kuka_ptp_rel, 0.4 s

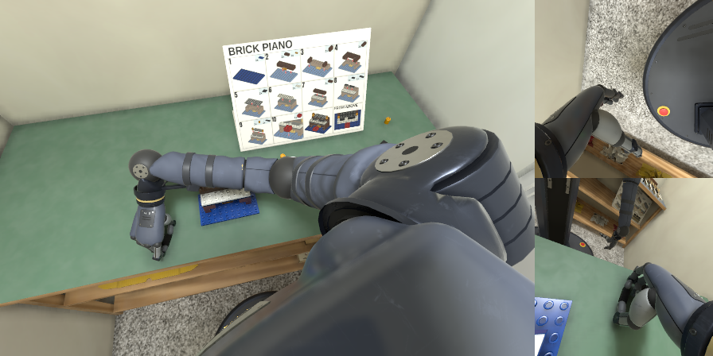R joints 36 12 -50 78 71 -91 -84, 426 0 796, 1 0 -100, -63 78 -1, 16, tips 17 24 106, 17 67 107, 6 44 72, -10 40 65, -21 39 58. L joints -25 5 2 59 -1 -50 29, 32 271 460, -72 -21 -66, -53 -44 72, 96, tips 15 12 123, 21 -106 124, 4 -106 125, -13 -107 122, -28 -104 102. Torso joints 739. Base. Head -43 58. Camera 100 -47 1436, 39 -36 -85, -69 -73 0

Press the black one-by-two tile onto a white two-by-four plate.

R: PTP_REL {A1 -0.11, A2 1.53, A3 2.24, A4 6.36, A5 0.29, A6 -1.03, A7 8.46}
R: GRIP(0.9)
R: SET_thumb({thumb_x 0.1, thumb_y 2.8, thumb_z -0.6})
R: SET_index({index_x 0.1, index_y -2.5, index_z -1.1})
R: SET_middle({middle_x 0.0, middle_y 0.1, middle_z -2.8})
R: SET_ring({ring_x 0.0, ring_y 0.0, ring_z -2.7})
R: SET_little({little_x -0.2, little_y 0.0, little_z -2.7})
